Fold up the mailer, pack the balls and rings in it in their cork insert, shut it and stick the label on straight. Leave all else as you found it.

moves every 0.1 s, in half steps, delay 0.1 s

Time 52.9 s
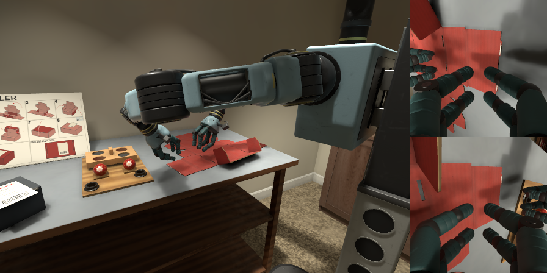C518 R497581459454579460441439448012t519486631i519514631m481513631r481486631e598525495 L472579437546579540440561448012t518514631i519486631m481486631r481514631e483515350

hold
R504502501
hold
hold
R504512499 L504516499
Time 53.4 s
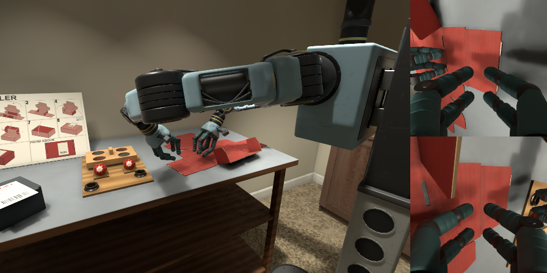C518 R498585460454579460441439448012t519486631i519514631m481513631r481486631e598528494 L472578437546579540440561448012t518514631i519486631m481486631r481514631e483515350

R507530498499502502500 L506538500
R508540496 L507554498
R507540498 L507560498e501516515
R504526499500500500500 L506550500e498510518
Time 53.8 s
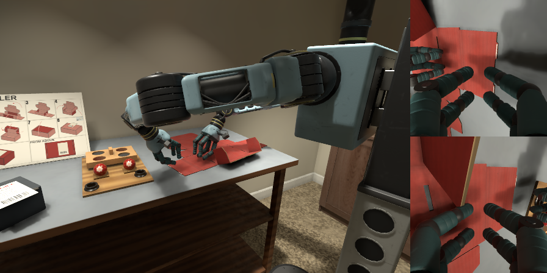C518 R498589459453579460441438448012t518486631i519514631m481513631r481486631e598530493 L473584437547579540440561448012t518514631i519486631m481486631r481514631e483517352

L506536502e499510515
L509520505
Rt500497501r500497501 L511508510
Rt500496501 L515502513
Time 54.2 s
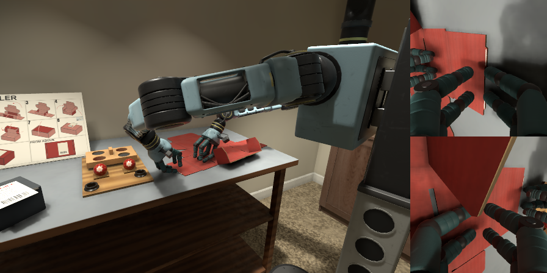C518 R499592459453579460441438448009t519489630i519514631m481513631r481489630e598532492 L474592438546579540440561448012t518514631i519486631m481486631r481514631e483519354

Rr500496501 L517498514
Rt500495502r500495502 L514494509
Rt500495502 L512492508
Rt500495502r500495502 L511488506t500497499
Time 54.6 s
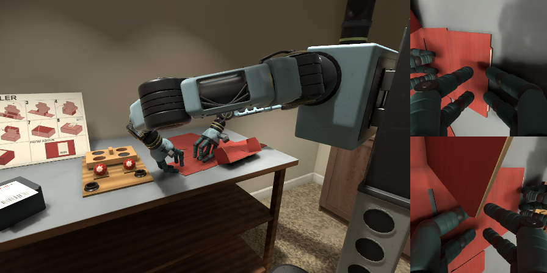C518 R498592459453579460441439448010t519488630i519514631m481513631r481488630e598532492 L475592439546579540440561448014t519516632i519486631m481486631r481514631e483519354

Rt500495502r500495502 L509484505t500495499
Rt500494502r500494502 L507478504t500494498
L509474505t500493498r500498499
L512470508499498502500t500492497
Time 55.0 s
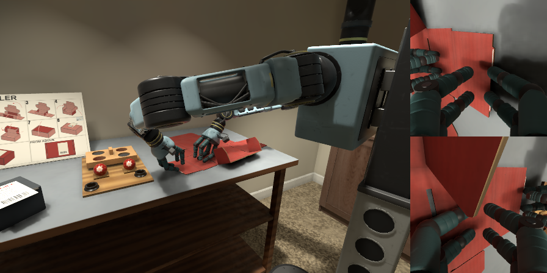C518 R499592459453579460441439448010t519488630i519514631m481513631r481488631e598532492 L476589439546579540440561448016t519518632i519486631m481486631r481515632e483518354

Rt500494502r500494502 L515464511496498505500t500492498
Rr500494502 L520460517492500510500t500491497
Rr500494502 L526456523487500513500
L532456530486500517500t500492498
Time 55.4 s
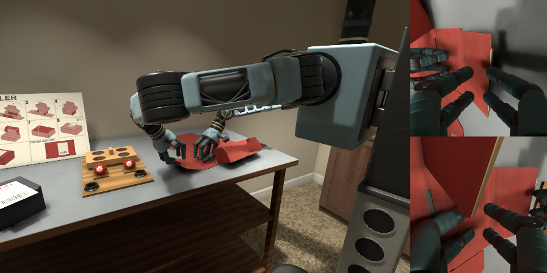C518 R499592459453579460440439448011t519487631i519514631m481513631r481487631e598532492 L477583440543582538438557446014t519516631i519486631m481486631r481514631e483515353

Rt500494502r500494502 L539458534486498518500t500493498
L546464538489498513500
Rt500494503 L550472541493500508500
L538480531497500503500t500498500
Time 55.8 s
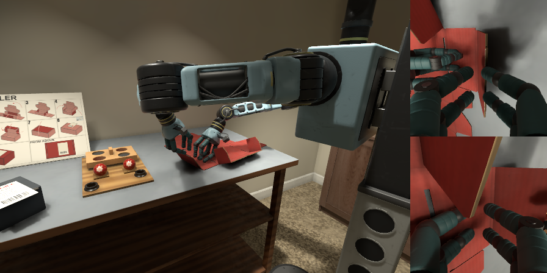C518 R499592459453579460441438448011t519487631i519514631m481513631r481487631e598532492 L483576446534589530433545442008t519510630i519486631m481486631r481514631e482511356

Rt500493503r500493502 L518488514t500500501
L484490484507498492500
R501506498 L452486455514500483500t500501501
R501478498 L429480435520500477500
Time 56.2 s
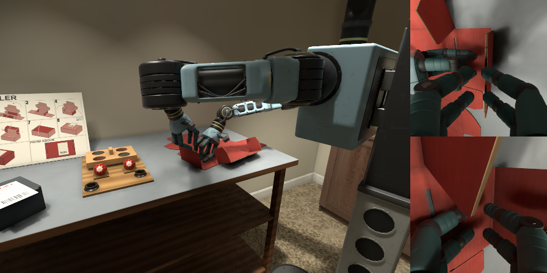C518 R499592460453579460441438448011t519487631i519514631m481513631r481486631e598532492 L487573449534589529433545441009t519511631i519486631m481486631r481514631e482510358

R501446498 L422478430523500476500t500503501
R501440498r500497501 L442484447516500482500t500503500
Rt500503498r500503499
R506486500t500505498r500505499
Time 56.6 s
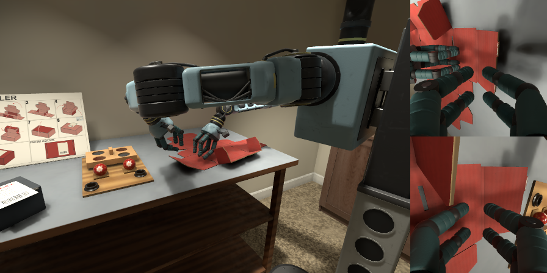C518 R498585459453579460440439448018t518480634i519514631m481513631r481481633e599528494 L474570438545580540440560448011t519512631i519486631m481486631r481514631e483512348

R504496501t500505498 L504498501500500500500
Rt500503499r500503499
R502496501
R515476511 L522490516
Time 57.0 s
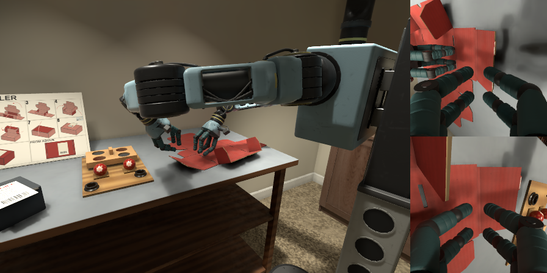C518 R498583459453579460440438448013t519485631i519514631m481513631r481485632e599528495 L473569437546579541440562448012t519514631i519486631m481486631r481514631e483512348

R533452528 L550478540
R560452549 L576478565e491488533
R581472569 L588486577e491496546
R591492580 L593494581e491496552
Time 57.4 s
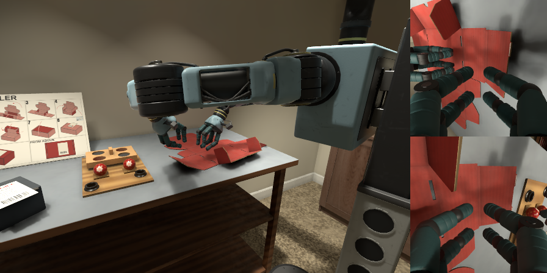C518 R503577463453579460441439448012t519486631i519514631m481513631r481486631e604525499 L480567443546579541440561448012t519514631i519486631m481486631r481514631e483511350

R595498584498498499500 L595496582e493500559
R597502584 L595498582e495502566
R597500584 L595498584
R597502582 L597498584
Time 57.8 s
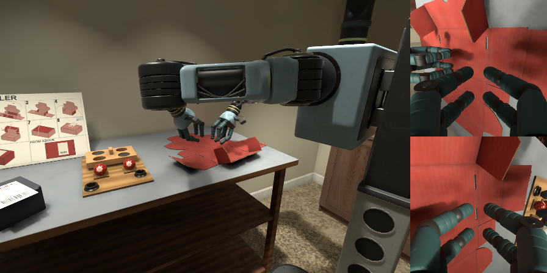C518 R519576478453579460441438448012t519486631i519514631m481513631r481486631e621524507 L496566458546579540440561448012t519514631i519486631m481486631r481514631e481510361

R599502583 L595498584500498500500
R597500584 L595498582
R597500584 L595498582
R597500584 L595500582
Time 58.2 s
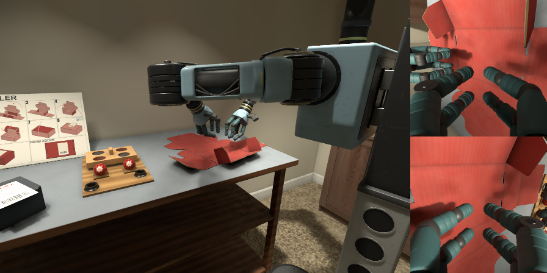C518 R536576493453578460441438448012t519486631i519514631m481513631r481486631e638523509 L513566473546579540441561447012t519514631i519486631m481486631r481514631e482511375

R597502584501498498500 L595500582
R595500584 L595500582
R595500584 L593498583
R595500582 L593498583
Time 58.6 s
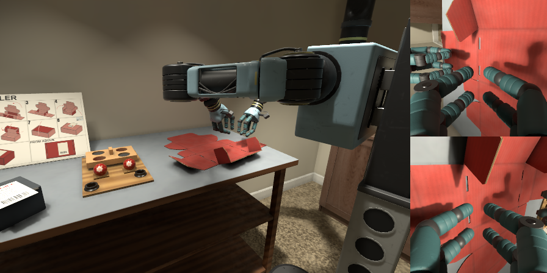C518 R553576509453579459441438448012t519486631i519514631m481513631r481486631e651521508 L530567488546579540441561447012t519514631i519486631m481486631r481514631e487511392

R595500582 L591498580
R590506578 L583518574503498499500
R583512574 L571546561
R559512551 L546580538
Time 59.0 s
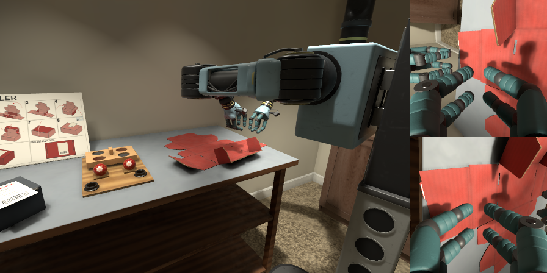C518 R570577524454579459441438448012t519486631i519514631m481513631r481486631e660519506 L547567503546579540441561447012t519514631i519486631m481486631r481514631e498512409

L522602518
L504584501502498501500
L499546497
L499514497
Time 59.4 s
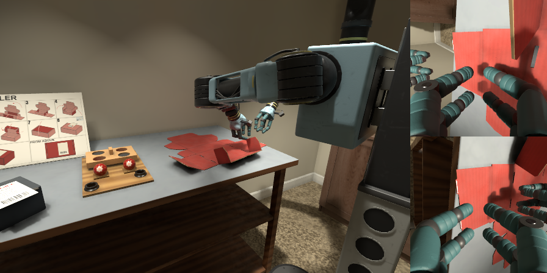C518 R578579531454579459441438448012t519486631i519514631m481513631r481486631e662519506 L553583508546579540441561447012t519514631i519486631m481486631r481514631e505520415

hold
hold
hold
hold
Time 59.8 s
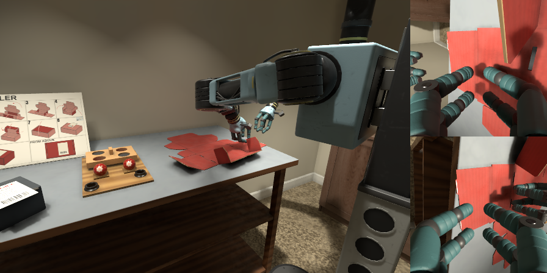C518 R578579531454579459441438448012t519486631i519514631m481513631r481486631e662519506 L553585509546579541441561447012t519514631i519486631m481486631r481514631e506521415

L497498495
L497498495
R499498497
hold
hold
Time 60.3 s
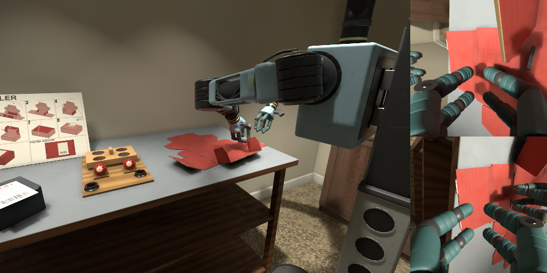C518 R578579531454579459441438448012t519486631i519514631m481513631r481486631e662519506 L552585508546579541441561447012t519514631i519486631m481486631r481514631e506521415

hold
R497520495500498500500 L497518495
R498544493 L498536493
R496560492 L498544493
R496560492 L499536496
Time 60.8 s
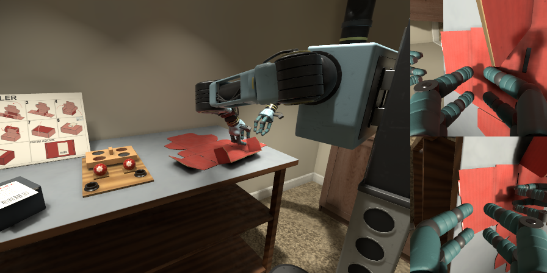C518 R577583531454579458442438447012t519486631i519514631m481513631r481486631e660520506 L552589508546579541441561447012t519514631i519486631m481486631r481514631e506523414

R498548493 L499522497
R496532492
R492518491 Lt500502501r500502501
R487506487
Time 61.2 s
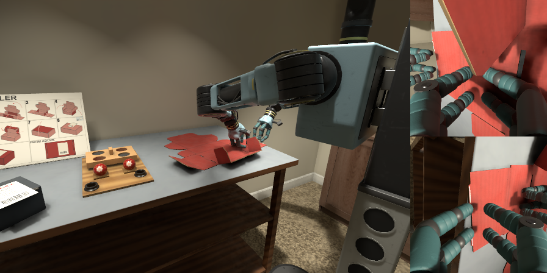C518 R577592530454579458441438447012t519486631i519514631m481513631r481486631e658524506 L552592508546579541441562447010t519511630i519486631m481486631r481511630e507525415

R484500484 Lt500504502r500504502
R486498485
R487496487 Lt500505502r500505502
R490490491t500502500
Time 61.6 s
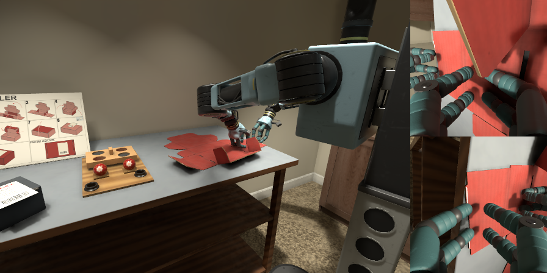C518 R575592528455579459441439447014t519484631i519514631m481513631r481486631e657524506 L552592508546579541441561447010t519512630i519486631m481486631r481512630e507525415

R492486493 Lr500505502
R492482493t500505499 Lt500505502
R494478494t500507498 Lt499506502r500506502
R492474493t500508498
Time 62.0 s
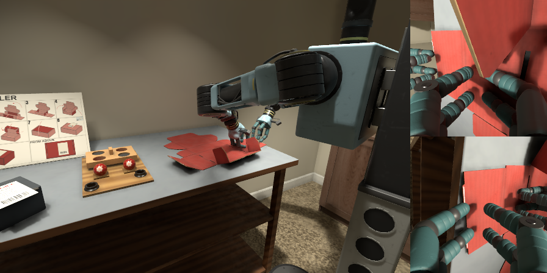C518 R574590528455579459441439447017t519481632i519514631m481513631r481486631e658524506 L552592508546579541441561447010t519512631i519486631m481486631r481512631e507525415

R489468490503500499500t500509497 Lr500506502
R485464487506500494500t500509497 Lt500506502
R481458481510502489500t500509497 Lt500506502r500506502
R475456475513502485500t500509497e493474508 Lt500506502
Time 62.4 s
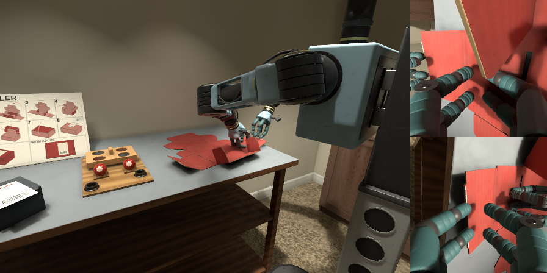C518 R573584527457582461440442445014t519484631i519514631m481513631r481486631e659522506 L552592508546579541441561447011t518513631i519486631m481486631r481513631e507525415

R466456468516502484500 Lr500506502
R459458464516500484500t499507498 Lt500506502
R453464457510500489500 Lr500506502
R453472457t499503500 Lt500506502
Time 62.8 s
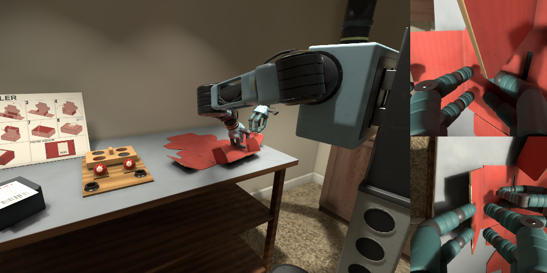C518 R568576522466589469434454440008t519490629i519514631m481513631r481486631e657517508 L552592508546579541441561447012t518513631i519486631m481486631r481513631e507525415

R466484468t499500501
R489492488t500498502 Lr500507502
R523490520493500508500t500495502 Lt500507502
R554486547484500518500t501495501r500502500 L503502497
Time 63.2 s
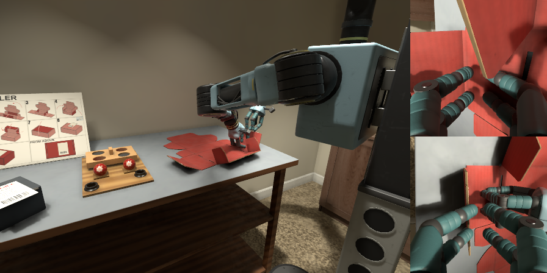C518 R564573518467590470434456440007t518491630i519514631m481513631r481484631e653516509 L552592508546579541441562447012t518513631i519486631m481486631r481513631e507525415

R575480567480500523500 L503472497
R577480567479500525500r500501500 L503442497t501507502
R553484545486500517500 L501442498t501502501r500502501
R525490519 L499466496t500496499r500496499
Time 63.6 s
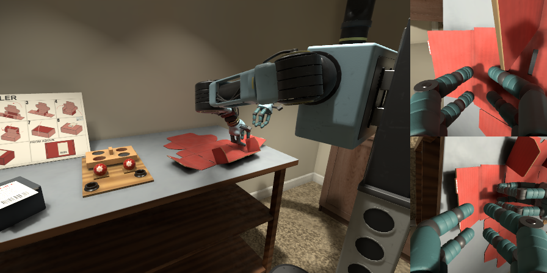C518 R576570529456580460441440446011t519487631i519514631m481513631r481486631e661516507 L552586508546579541441561447018t519520633i519486631m481486631r481519633e506523414

Lt500494499
Lr500495499
Lt500497499r500497499
Lt500499499
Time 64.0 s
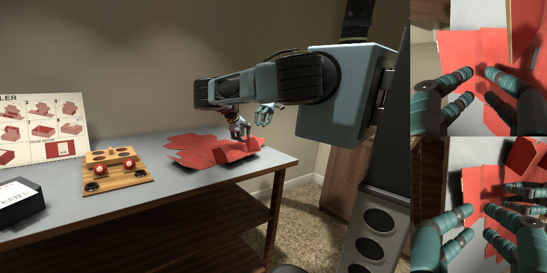C518 R577570530454579459442438447011t519487631i519514631m481513631r481486631e663516506 L552583508546579541441562447013t519514632i519486631m481486631r481515632e505520414

hold
L501498496
R501500496
hold
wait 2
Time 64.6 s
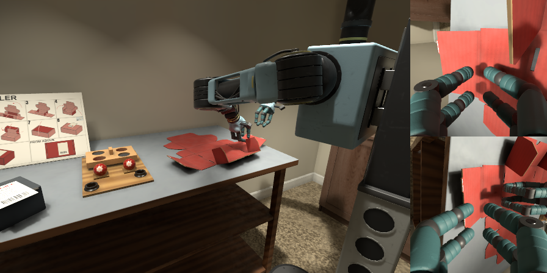C518 R578570530454579459442438447011t519487631i519514631m481513631r481486631e663516506 L552583508546579541441561447012t519514631i519486631m481486631r481514631e505520414

R460506501 L475476487
R419516503501502498500 L445458474
R387522503 L410462460
R381524503503502497500 L390480451499502502500
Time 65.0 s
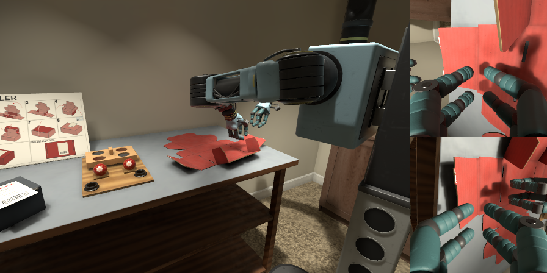C518 R569572531455579459441439448011t519487631i519514631m481513631r481486631e657518508 L546579505546579541441561447012t519514631i519486631m481486631r481514631e502518412

R381522503 L381494446
R387524505504502499500 L379498446
R403542502504504499500 L381500446
R424554500 L379500446
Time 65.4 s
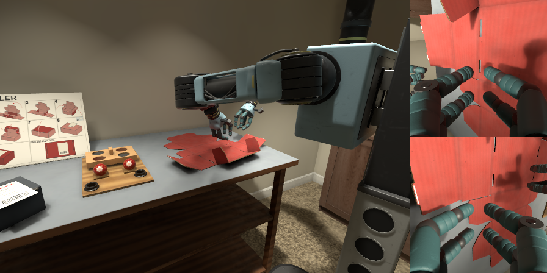C518 R548576533456580459440440447011t519487631i519514631m481513631r481486631e637521510 L525578496545579541440561448012t519514631i519486631m481486631r481514631e493518401

R454544500 L379500446497500501500
R480524498503502499500 L379498446
L381498446497502501500
L381498446
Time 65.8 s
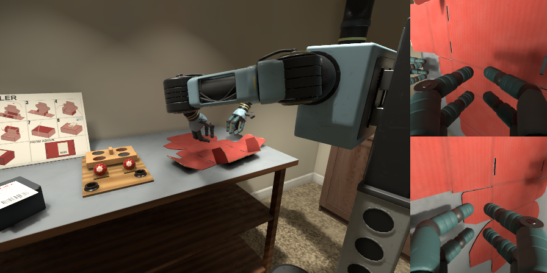C518 R540583533456581461439441447011t519487631i519514631m481513631r481486631e624524507 L503578487545580540440560447012t519514631i519486631m481486631r481514631e488518391

L380500448
R501498498 L382504449499500502500
L397522454
L418538462499500504500
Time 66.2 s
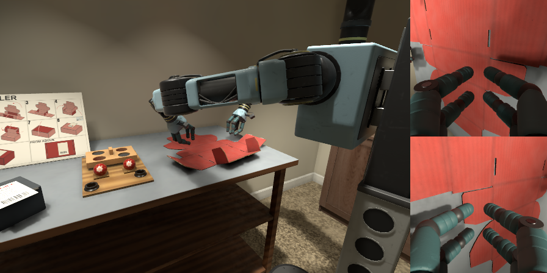C518 R540584533456581461439441447011t519487631i519514631m481513631r481486631e624524507 L481578478545580539440560447012t519514631i519486631m481486631r481514631e486519387

L451534477
L478518489
L497504497
hold
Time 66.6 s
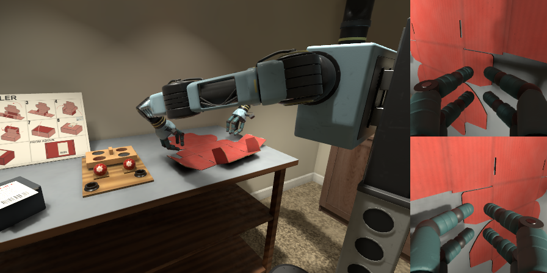C518 R540583533456581461439441447011t519487631i519514631m481513631r481486631e624524507 L472583474544581539439559447012t519514631i519486631m481486631r481514631e488521389

hold
L503498499500500500500
hold
R502512501 L502512501
R501536503 L502536501
R499550502 L503548503
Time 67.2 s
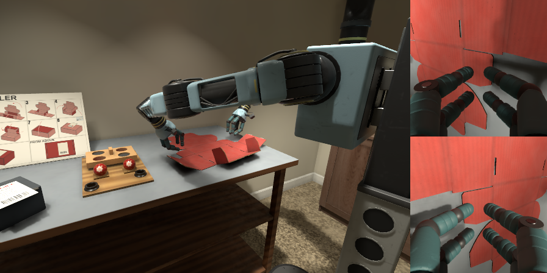C518 R540584533456581461439441447011t519487631i519514631m481513631r481486631e624524507 L472584474544581539439559447012t519514631i519486631m481486631r481514631e488521389

R498544499 L505544504
R496526494 L509526505
R492510487 L515512505
R490502486 L516502508
